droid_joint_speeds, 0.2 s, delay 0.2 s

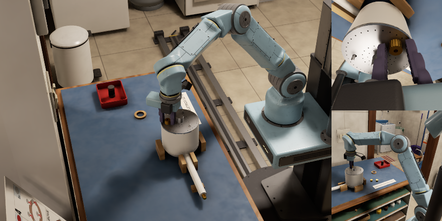R joints -4 33 33 74 -46 93 -43, 576 224 1036, 0 0 -100, 79 -62 0, 26. Torso joints 428. Camera 911 1550 2172, -18 -76 -62, -97 26 -3

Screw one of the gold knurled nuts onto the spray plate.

[0.21, 0.05, 0.30, 0.04, -0.19, 0.05, -1.85, 0.64, 0.000]
